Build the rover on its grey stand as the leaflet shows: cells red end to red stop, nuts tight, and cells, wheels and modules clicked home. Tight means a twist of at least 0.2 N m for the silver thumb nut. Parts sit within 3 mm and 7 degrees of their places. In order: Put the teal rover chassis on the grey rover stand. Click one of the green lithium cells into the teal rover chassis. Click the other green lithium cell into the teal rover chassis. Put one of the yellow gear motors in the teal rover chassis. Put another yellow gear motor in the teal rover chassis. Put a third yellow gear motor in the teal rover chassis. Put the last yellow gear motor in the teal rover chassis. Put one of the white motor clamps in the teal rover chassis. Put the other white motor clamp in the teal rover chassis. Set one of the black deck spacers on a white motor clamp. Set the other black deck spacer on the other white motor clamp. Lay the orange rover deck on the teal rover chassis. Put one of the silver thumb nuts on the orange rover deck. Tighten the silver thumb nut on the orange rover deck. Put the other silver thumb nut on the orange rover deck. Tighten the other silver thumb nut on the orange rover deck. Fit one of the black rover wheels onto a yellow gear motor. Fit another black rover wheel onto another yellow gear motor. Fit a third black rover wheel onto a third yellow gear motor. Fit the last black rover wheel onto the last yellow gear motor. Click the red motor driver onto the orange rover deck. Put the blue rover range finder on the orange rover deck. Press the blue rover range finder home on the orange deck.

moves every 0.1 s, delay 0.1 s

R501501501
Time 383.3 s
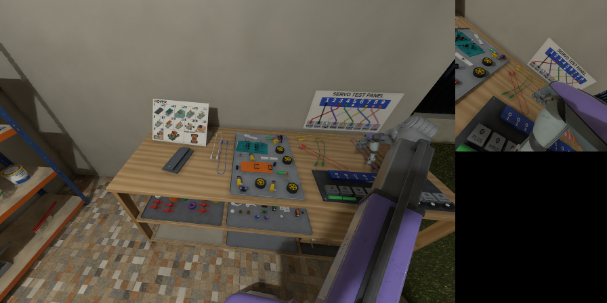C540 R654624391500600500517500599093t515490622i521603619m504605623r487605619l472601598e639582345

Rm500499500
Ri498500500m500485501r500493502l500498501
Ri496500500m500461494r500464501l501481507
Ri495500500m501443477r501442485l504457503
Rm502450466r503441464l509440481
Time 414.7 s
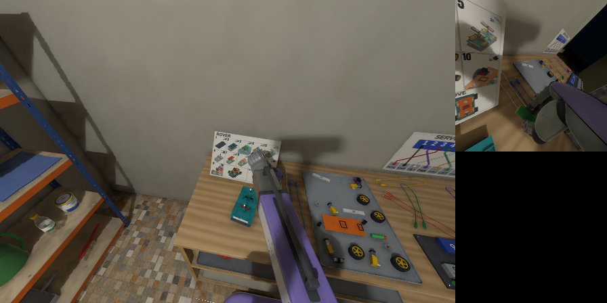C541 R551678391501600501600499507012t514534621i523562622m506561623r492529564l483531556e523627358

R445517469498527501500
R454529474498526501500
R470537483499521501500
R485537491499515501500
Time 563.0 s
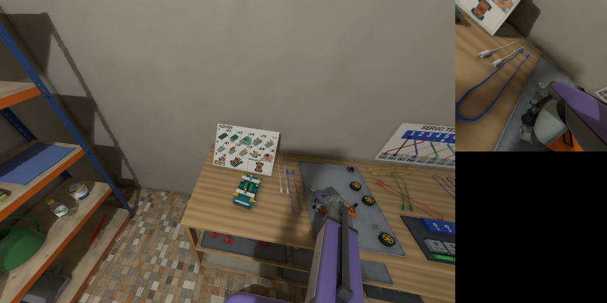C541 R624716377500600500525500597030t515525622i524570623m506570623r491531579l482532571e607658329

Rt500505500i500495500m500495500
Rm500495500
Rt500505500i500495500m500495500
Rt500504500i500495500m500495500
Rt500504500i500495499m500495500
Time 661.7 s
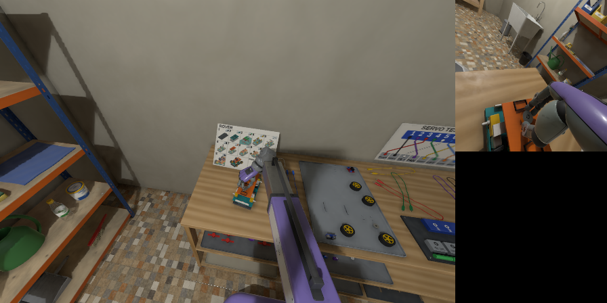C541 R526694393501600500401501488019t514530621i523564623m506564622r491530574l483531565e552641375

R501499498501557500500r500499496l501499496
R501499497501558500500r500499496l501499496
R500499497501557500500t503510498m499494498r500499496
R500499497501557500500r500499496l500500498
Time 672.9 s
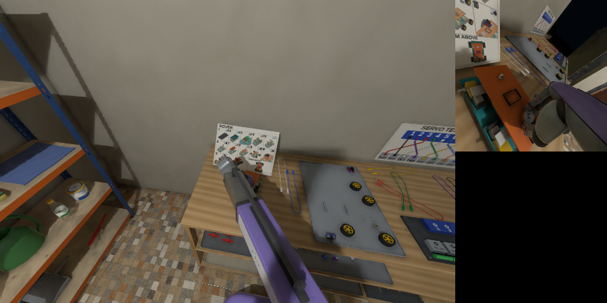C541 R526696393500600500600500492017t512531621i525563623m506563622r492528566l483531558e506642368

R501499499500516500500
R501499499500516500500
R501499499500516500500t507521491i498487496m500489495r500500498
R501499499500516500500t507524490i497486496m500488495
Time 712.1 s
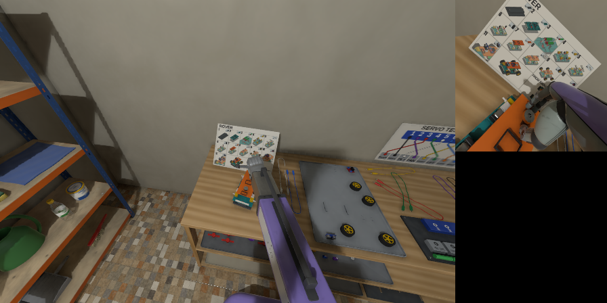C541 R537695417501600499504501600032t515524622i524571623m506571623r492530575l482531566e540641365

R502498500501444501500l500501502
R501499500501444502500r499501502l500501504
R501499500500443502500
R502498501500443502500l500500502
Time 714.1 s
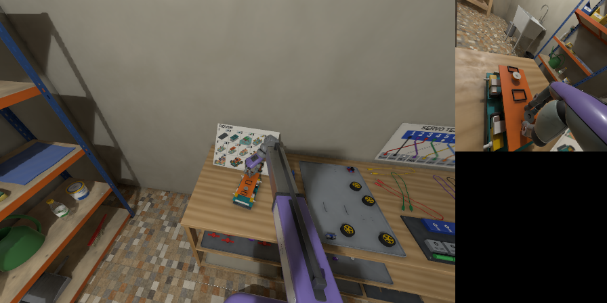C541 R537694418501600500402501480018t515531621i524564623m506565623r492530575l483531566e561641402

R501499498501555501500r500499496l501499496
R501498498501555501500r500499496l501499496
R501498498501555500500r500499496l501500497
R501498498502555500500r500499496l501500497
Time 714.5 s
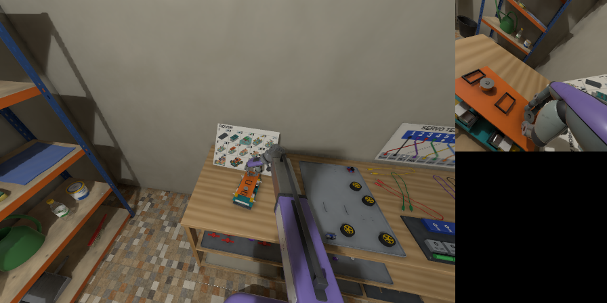C541 R537695418500600499415501553019t515530621i524563623m506564622r492529570l484530561e560641382

R501499498502556500500t502510497r500499496
R501499498501555500500
R500498499501555500500r500500496l500501499
R500498499501554499500
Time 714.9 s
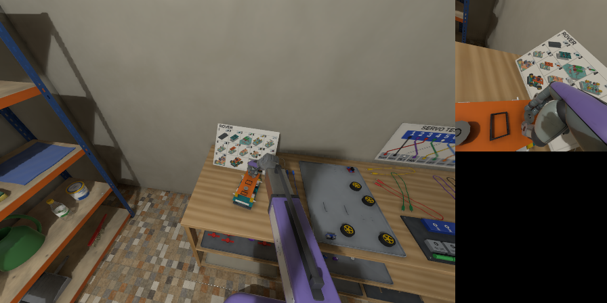C541 R537695418500600499475501597018t515531621i524563623m506564622r492528567l484530558e548641367

R500499499501555499500
R500499499501555499500
R500499499501556499500
R500498499501555498500
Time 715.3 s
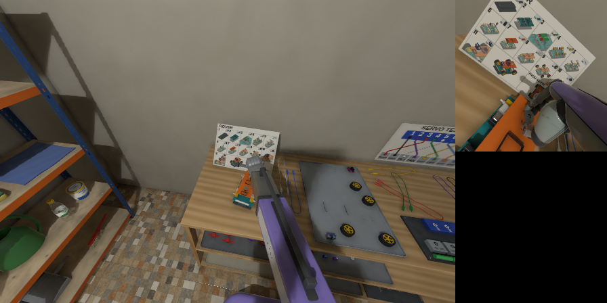C541 R537695418499600500549501587018t515531621i524563623m506564622r492528566l484531557e530641367

R500498499500555498500r500501497
R500499499500556499500
R500499499500555499500
R500498500499555499500
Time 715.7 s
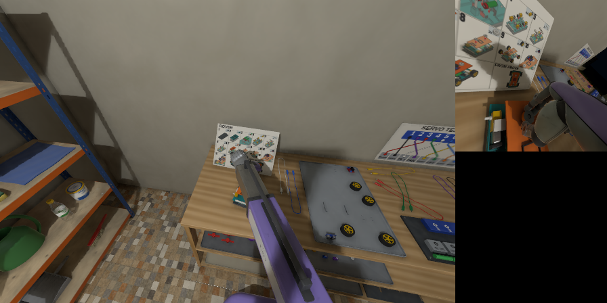C541 R537695418499600501596500529018t515530621i524563623m506564622r492529564l483531557e517641381

R500498500499556500500
R500498500499554500500
R501498499499542500500
R500498499499528500500
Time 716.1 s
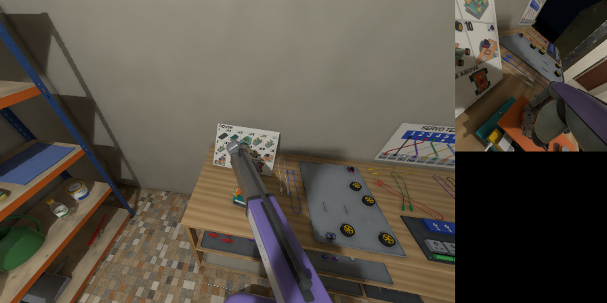C541 R537695418500600501592501460018t515530621i524563623m506564622r493529564l483531557e515642400

R500498499499515500500
R501498499499506500500
R501498499
hold
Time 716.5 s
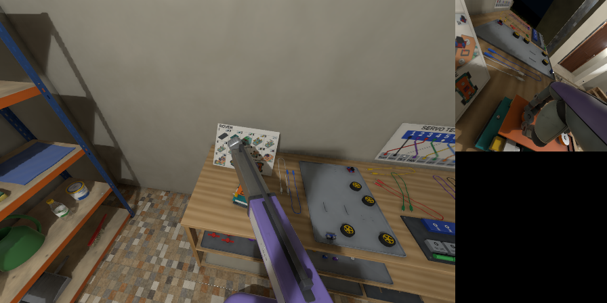C541 R536695418500600501586500448018t515530621i524563623m506564622r493529564l483531557e515642404

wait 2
R500498499500498500500t502507498i499494499m500497499l500500501
R500498498500493500500t501503500i500498500m500499500r500500499l500500501
R500498498500476500500t500499500i500500499m500501500r500500501l501500500
R501499498500458500500i500501500r500500501l501500500
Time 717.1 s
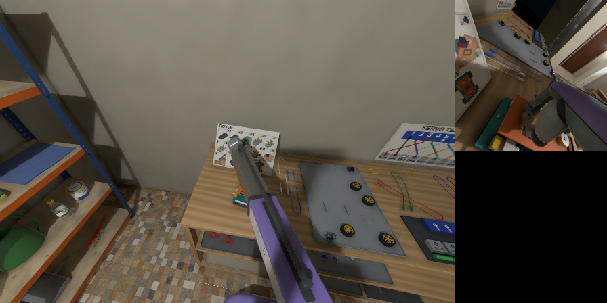C541 R536694418500600500589500455020t515530622i524564623m506565623r493529564l483531557e514641400

R500499498500447500500t499499500m500501500r500500499
R500499498501443500500i500501500m500501500r500500499
R501498498501443499500t500498500i500503500m500503500
R501498498501444499500t500497500i500505499m500504500
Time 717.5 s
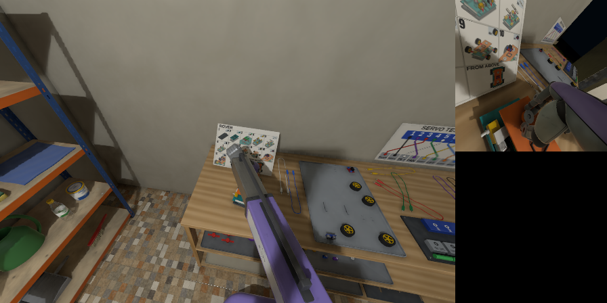C541 R536695418500600500597500526023t515528622i524566623m506567623r493529565l483531557e517641380

R501498498501444500500
R501499498501443501500t500498500i500503500r499500503l499501504
R502499498501443501500m500501500l499500505
R502499499501443500500r499501509l499501509
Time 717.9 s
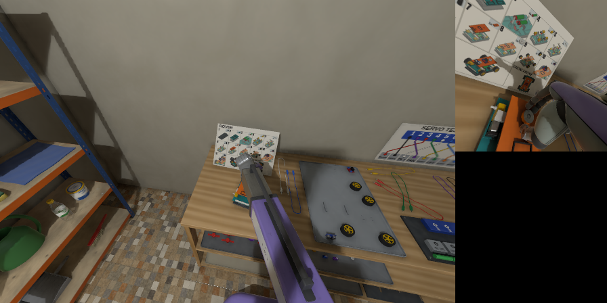C541 R536695417500600499550501586030t514525622i524571623m506570623r492529566l483531558e531641366

R502498499501444500500l500500505
R502498500501444501500r500501504l500501507
R502498500501443502500r500501503
R502498500501444502500r500501503l500500504
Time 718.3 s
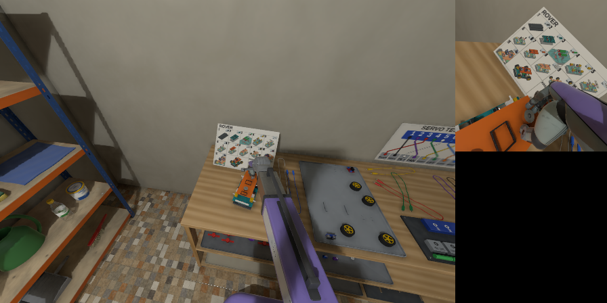C541 R536695417502600499475501597031t515525622i524571623m506571623r492530574l482531567e548641368

R502498500500443502500r499501503l500501502
R501499501500443501500l500501502
R501499501500443501500
R501498500499443501500
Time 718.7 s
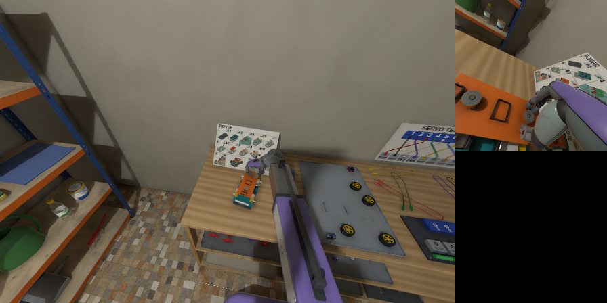C541 R537695418502600501414501551031t515525622i524571623m506571623r491531578l482532570e560641384

R501498500499443501500
R501498500499443501500
R500499500498444500500
R500499500498448500500t500502500i499497500m500498500
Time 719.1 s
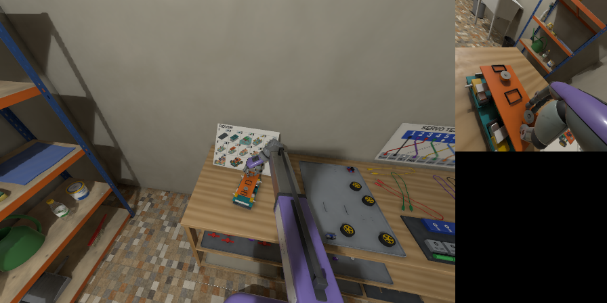C541 R537694418501600502403501474031t515525622i524571623m506571623r491531578l481532570e559641405

R500498500498464500500t500505500i499493500m500495500
R501498499499482500500
R501498498499496500500t500504500i500495499m500495500
R500499499500502500500t500501500i500497500m500498500
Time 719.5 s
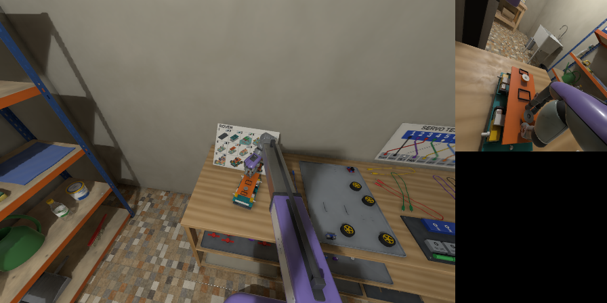C541 R537694418500600501423501436022t515529622i523566623m506566623r491531578l481532570e555641412

Rt501504499i500496499m500498499r500500499l501500500
R501499499500504500500t501509497i499494499m500497498r501499496l501499497
R501499499500521500500t501511496i499492498m500495498l502499496
R501499499500541500500t501507498i499495499m500497499r500499496
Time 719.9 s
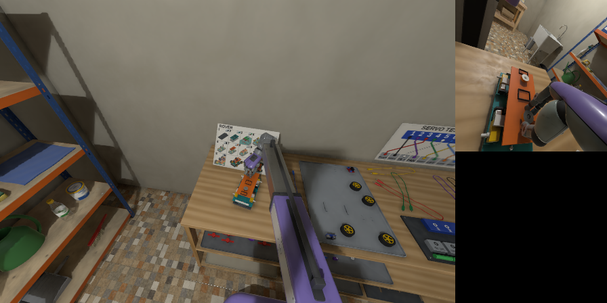C541 R536694418501600501419501442019t515530621i524564623m506565622r492531576l482532568e556641410

R501499498500552501500t501506498r500499496l502500496
R501499498501555501500t502507498i499494499r500499496l501499496
R501499499501554501500t502509498i499493499m500496499r500499496l501499496
R501499499501555500500t502510497r500499496l501499496
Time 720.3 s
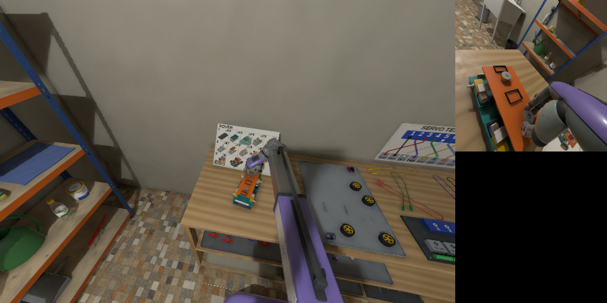C541 R536695418501600500400501509019t514530621i524564623m507565622r492530572l483531563e562641392

R501499498501555500500r500499496
R501499498502554500500r500499496l500500498
R501499498502554500500t503510497r500499496l500501498
R500499498501554500500
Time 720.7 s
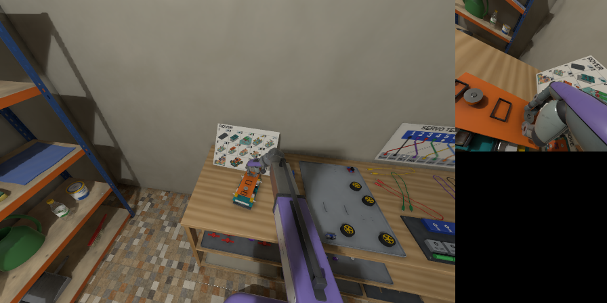C541 R537695418500600499434500575018t514531621i524563623m507565623r492528568l483530559e555641372

R500499498501554499500
R500499498501555499500m499495498r500501497l500500499
R499499499501554499500
R499499499501554499500
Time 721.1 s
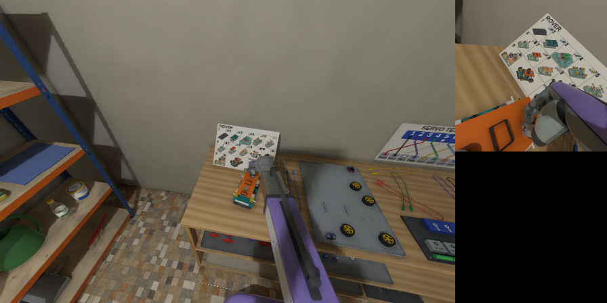C541 R537695417499600499504501600018t514531621i524563623m506565622r492528565l483531557e539641365

R500499499501555499500
R500499499500556499500
R500499499500556498500
R500499500500555498500
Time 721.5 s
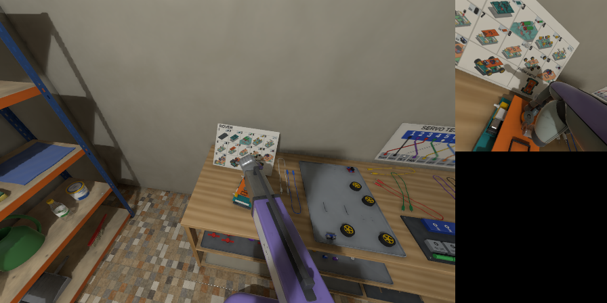C541 R536695417498600501572501569018t514531621i524563623m506564622r492529564l483531556e522641372

R500499500499555499500
R500499500499555500500
R500499500499555500500
R500499500499553499500
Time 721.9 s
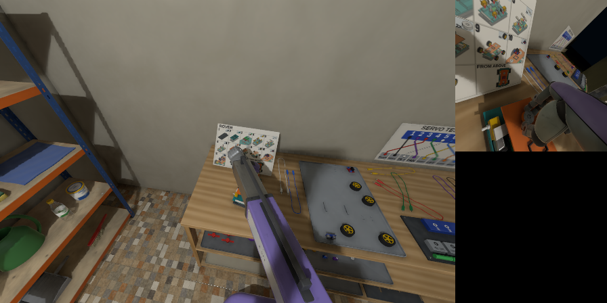C541 R536695418499600502600501501018t514531621i524563623m506564622r492529564l483531556e514642391

R500498500498543499500
R500498499498529500500
R500498499499515500500
hold
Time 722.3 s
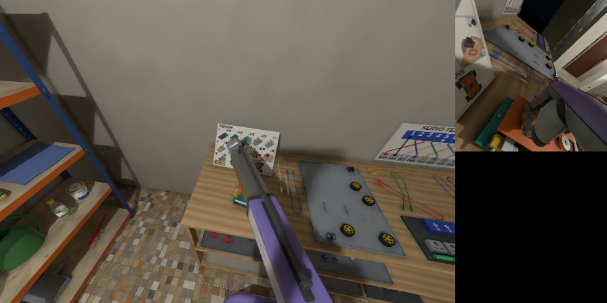C541 R536695418501600501587500450018t515531621i524563623m506564622r492529564l483531556e515642403

R501499499t503506498i498495499m500499499
Rl501500501
hold
R500499499500499501500t501504499i500497499m500499500l500500501
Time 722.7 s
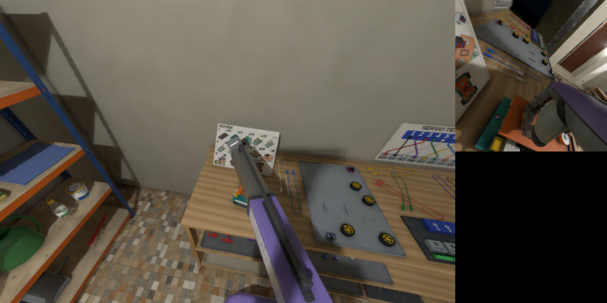C541 R536695418501600501586500448019t515530621i523564623m506565622r492529564l483531556e515642404

R500499499500497501500t499500500i501500500m500500501r499500500l499500500
R501499499500485500500r499500500
R501499499500466500500t500499500i500501500m500501500r501500500
R501499498500451500500t500499500r501500500l501500500
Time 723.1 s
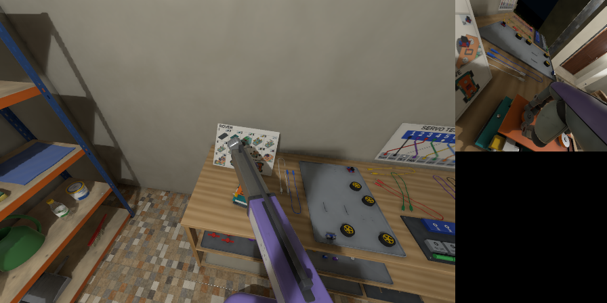C541 R536695418500600500592500461021t515529622i524565623m506566623r492529564l482531556e514642398

R500498498500445500500t500499500i500501500m500501499
R500498498501443499500t500495500i500505500m500505500r500500501l501500501
R501498498501443500500i500506500r499501507l500499505
R502498498501443500500t500497500i499505499r499501506l500501509
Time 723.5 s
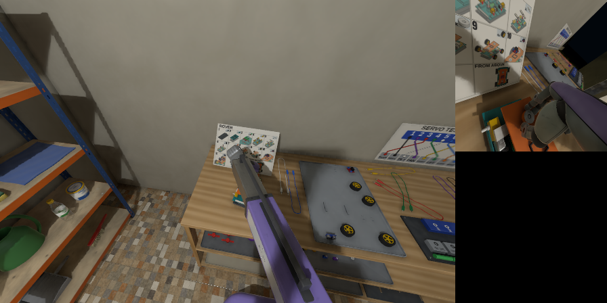C541 R536695418500600499594500535028t515526622i524568624m506569622r493529565l483531557e518641378

R501499498501444500500i499502499l500501506
R501499498501444500500r500501503l500502508
R501499498501443501500r500501503
R502498499501444501500r499501503l500501506
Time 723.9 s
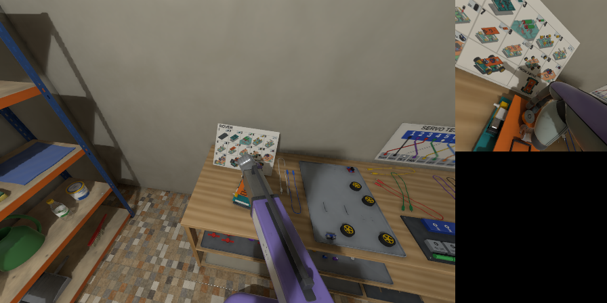C541 R536695417501600499541501591032t515524622i523571623m506571623r492530573l482531566e533641366

R503498499502446501500r499501503l500501502
R503498500501446501500r499500502l500501502
R502498500501445501500r500500502
R502498500500444502500
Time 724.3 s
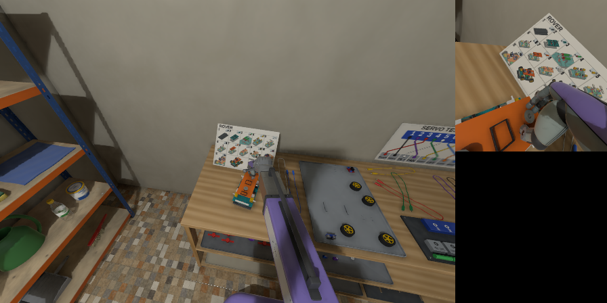C541 R536695417502600500467501595032t515524622i523571623m506571623r491531577l481532569e550641369

R501499500500443502500l501500501
R501499500500443502500
R501498500499444501500
R501498500499443501500
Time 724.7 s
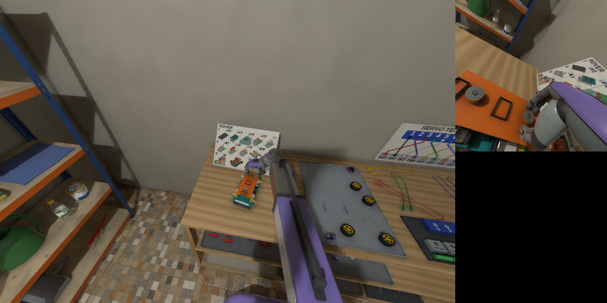C541 R536695417501600501410501544032t515524622i523571623m506571623r491531578l482532570e561641386

R501498501499443501500
R501499500499443500500
R501498500499443500500
R500498500498453500500t500502500i500498500m501497500
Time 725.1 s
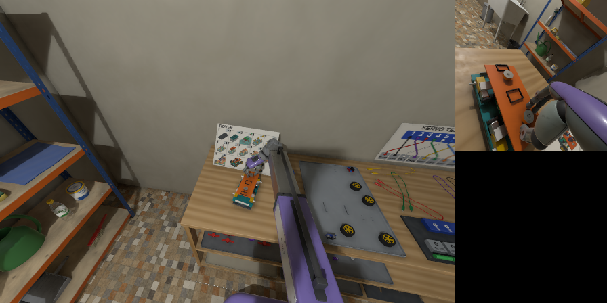C541 R537695418501600502406501467032t515524622i523571623m506571623r491531578l482532570e558642407

R500498500498472500500t500504500i500495500m501496500
Ri500492500m500496500
R501499498499499500500t500504500i500497500m500495500
R500499499500502500500t500503500m500495500
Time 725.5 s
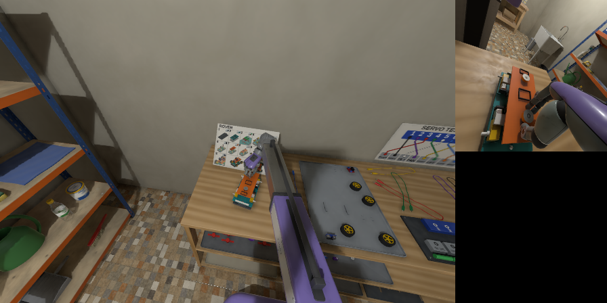C541 R537695418500600501422501437024t515528622i523566623m506567623r491531578l482532570e555642413

Rt500503500i500501500
R501499499500510500500t500501500i500499500m500499500
R501499498500530500500t501505498i500496499m500497498r500499497l501500499
R502499498500546500500t501510497i500494499m499495498r500499496l501499496
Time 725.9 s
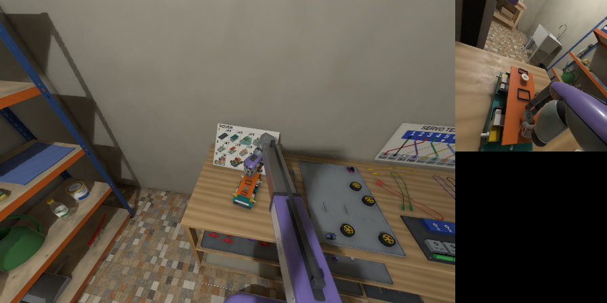C541 R536695418500600501416501446022t515529622i523566623m507565623r491531578l482532570e557642409

R502498498500554501500t501511497r500499496l502499496
R501498498501555501500t502510497i499495499m500495498r500499496l502499496
R501498498501555500500t502510497i499494499m500494498r500499496l502500496
R501498498501555500500r500499496l501499496
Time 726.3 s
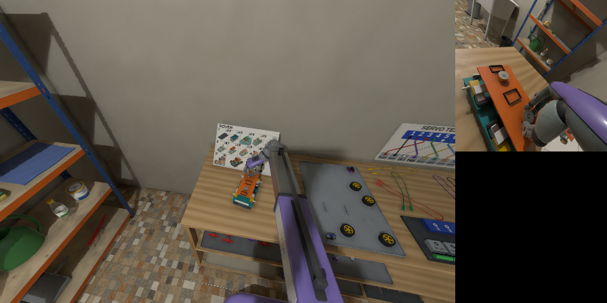C541 R537695418501600500401501516019t514531621i524565623m506564622r492530574l483531565e562642390

R500498498501555500500r500499496l501499496
R500498498502555500500t503511497r500499496l500499496
R500499498502555500500r500499496
R500499498502555500500r500499496l500501498
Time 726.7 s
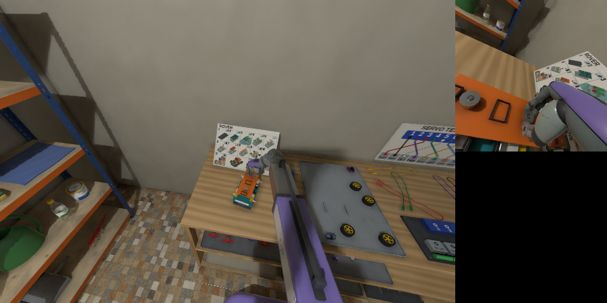C541 R537695418501600499440501580018t514531621i524565623m506564622r492529569l484530560e553641371

R500499498501554500500r500500496
R499498498501554500500
R499498499501555499500
R499499499501555499500r500500497l500500499
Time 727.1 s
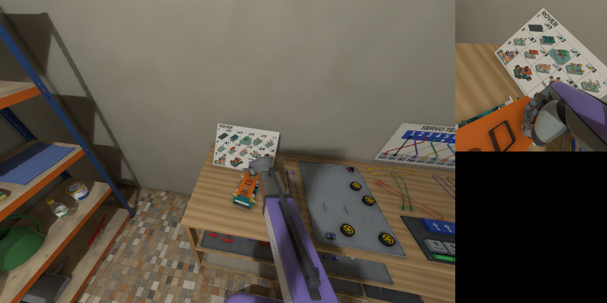C541 R537695417499600499512501599018t515531621i524565623m506564623r492528566l483531558e537641365

R499499500501555499500
R500499500501555499500
R500498500500555498500
R500498500500555499500
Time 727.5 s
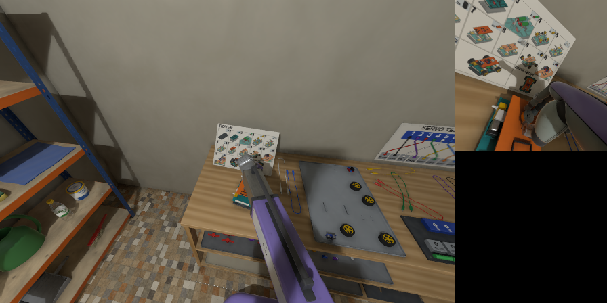C541 R536695417499600501577500564018t514531622i524565623m506564623r492528565l483531556e521642374

R500499500499556499500
R500499500499556499500
R500498501499555499500
R501498501499549500500
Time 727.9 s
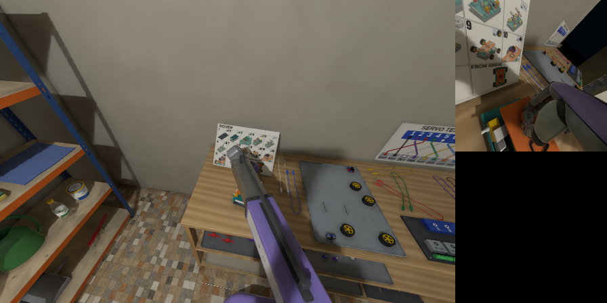C541 R536695417500600501600500493018t515531622i524565623m506564623r492528565l483531556e514642393

R501498500499537500500
R501498500499524500500
hold
Rt503509497m500495498r500501498
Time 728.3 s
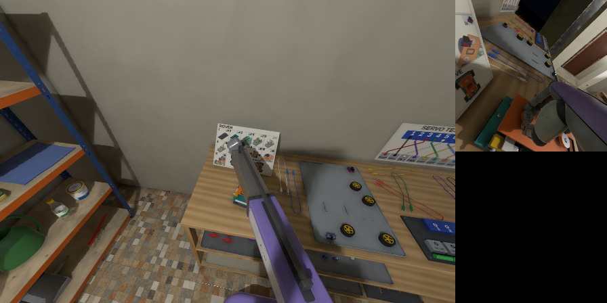C541 R536695418501600501586500449018t515531622i524565623m506564623r492528565l483531556e515642404

Rt503507498i498495499m500496499
Rl501500501
Rt502506498i499496499m500497499r500500499
R501499499500499500500t500502499i500498499m500499499r499500500l500500501
